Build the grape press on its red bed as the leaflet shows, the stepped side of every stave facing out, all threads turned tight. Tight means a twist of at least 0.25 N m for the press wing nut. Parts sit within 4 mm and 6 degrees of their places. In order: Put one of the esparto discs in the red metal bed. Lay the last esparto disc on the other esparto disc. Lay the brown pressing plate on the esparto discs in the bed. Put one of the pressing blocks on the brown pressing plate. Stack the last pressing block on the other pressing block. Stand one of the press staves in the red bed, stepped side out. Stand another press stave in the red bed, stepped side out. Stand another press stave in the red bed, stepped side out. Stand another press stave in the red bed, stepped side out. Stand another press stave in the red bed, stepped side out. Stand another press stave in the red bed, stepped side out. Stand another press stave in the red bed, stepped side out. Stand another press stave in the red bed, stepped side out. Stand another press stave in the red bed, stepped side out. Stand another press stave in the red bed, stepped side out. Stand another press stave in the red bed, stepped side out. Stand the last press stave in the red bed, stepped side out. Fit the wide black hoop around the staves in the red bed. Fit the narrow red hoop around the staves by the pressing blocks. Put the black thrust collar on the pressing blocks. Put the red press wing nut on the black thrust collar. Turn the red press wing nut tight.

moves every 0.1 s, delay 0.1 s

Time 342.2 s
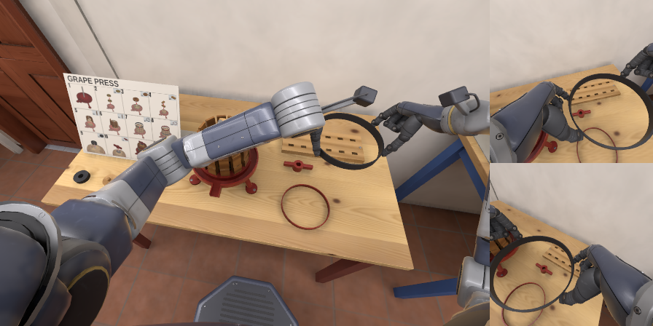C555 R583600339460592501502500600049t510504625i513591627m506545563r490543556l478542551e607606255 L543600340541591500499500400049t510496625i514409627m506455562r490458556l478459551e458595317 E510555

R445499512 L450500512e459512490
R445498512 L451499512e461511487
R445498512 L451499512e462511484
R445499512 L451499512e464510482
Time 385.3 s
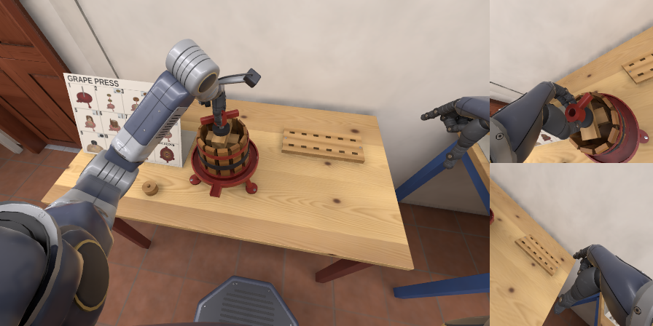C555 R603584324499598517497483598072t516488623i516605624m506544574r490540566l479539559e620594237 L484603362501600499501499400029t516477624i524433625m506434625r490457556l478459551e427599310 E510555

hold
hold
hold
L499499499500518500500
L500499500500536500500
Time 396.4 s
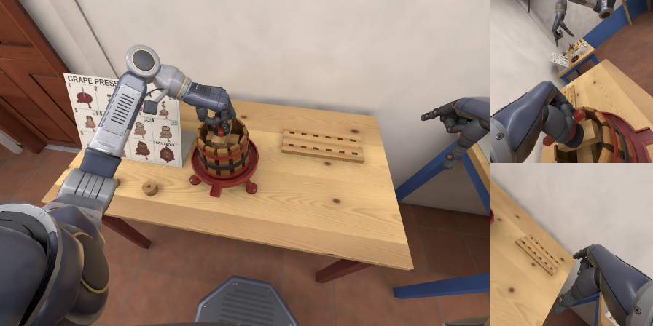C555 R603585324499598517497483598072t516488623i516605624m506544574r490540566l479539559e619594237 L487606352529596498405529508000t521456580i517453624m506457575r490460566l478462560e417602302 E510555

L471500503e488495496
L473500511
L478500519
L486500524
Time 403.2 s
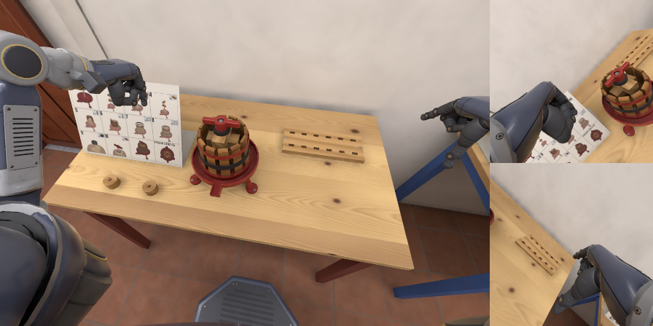C555 R603584324499598517497483598072t516488623i516605624m506544574r490540566l479539559e620594238 L438585355508598516459518411000t521456580i517452624m506457575r490460566l478462560e395598282 E510555

L496498498
hold
L500500499500500500500
Li500502500
Lt499500508i499494502m500500504r500500501
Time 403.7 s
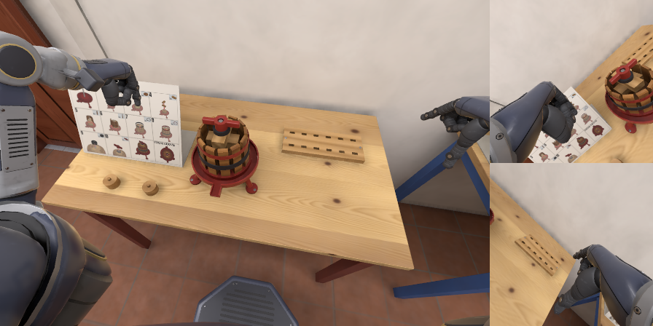C555 R603584324499598517497483598072t516488623i516605624m506544574r490540566l479539559e620594238 L436584354507598516463517409000t521456580i517452624m506457575r490460566l478462560e394597281 E510555

Lt498508529i499474504m499496520r500502513l500501505
Lt495532542i501456503m498475542r499493537l500499526
Lt495550532i503457499m498452543r497456552l497475546
Lt497544513i501468495m499444526r498439540l493440537
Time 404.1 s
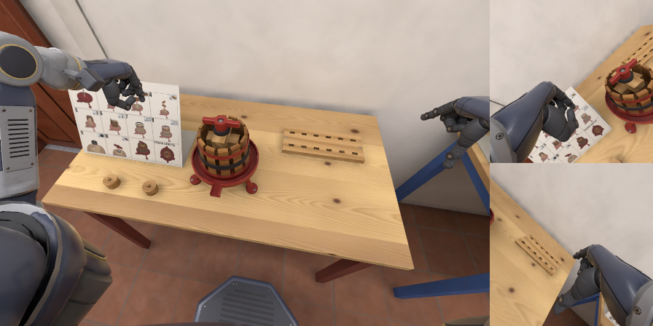C555 R603584324499598517497483598072t516488623i516605624m506544574r490540566l479539559e620594238 L436584355507598516463517409011t519465611i516426629m505452599r490462584l479464570e394597281 E510555

Lt499527500i503484496m500467509r499450515l494439513
Li503493498m500482500r500477500l499466496
Lr500487498l501488495
hold
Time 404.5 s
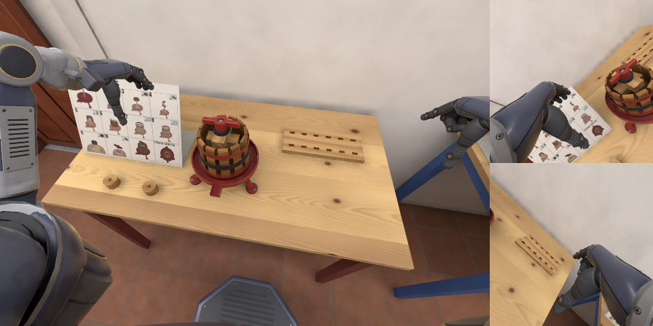C555 R603584324499598517497483598072t516488623i516605624m506544574r490540566l479539559e620594238 L436584355507598516463517409096t516511623i520395624m504398626r488401623l472402605e394597281 E510555

Ll500496498
hold
hold
hold
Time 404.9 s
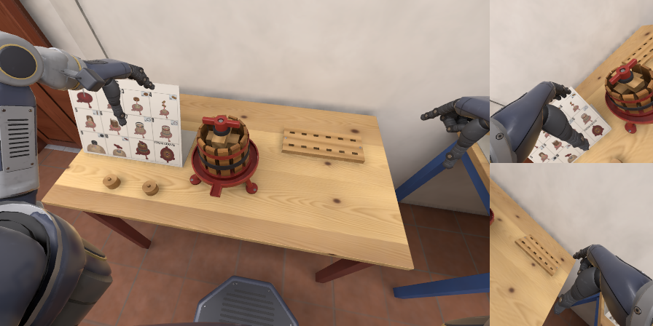C555 R603584324499598517497483598072t516488623i516605624m506544574r490540566l479539559e620594238 L436584355507598516463517409096t516512623i521394624m504394625r487393622l472396603e394597281 E510555

hold
hold
hold
hold
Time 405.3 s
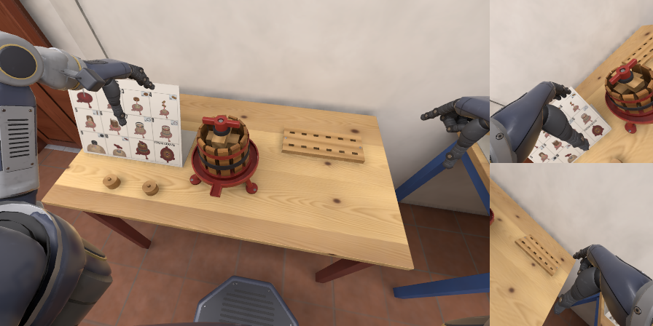C555 R603584324499598517497483598072t516488623i516605624m506544574r490540566l479539559e620594238 L436584355507598516463517409096t516512623i521394624m504394625r487393622l472396602e394597281 E510555

hold
hold
hold
hold
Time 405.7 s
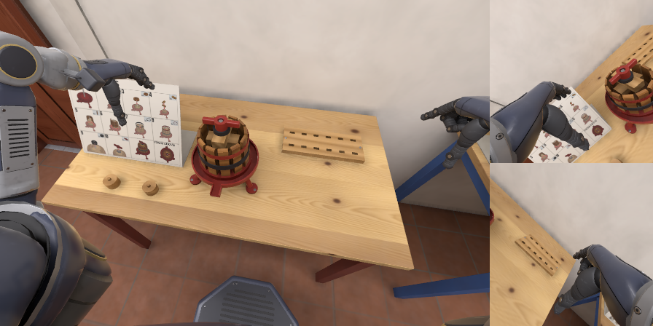C555 R603584324499598517497483598072t516488623i516605624m506544574r490540566l479539559e620594238 L436584355507598516463517409096t516512623i521394624m504394625r487393622l472396602e394597281 E510555

done
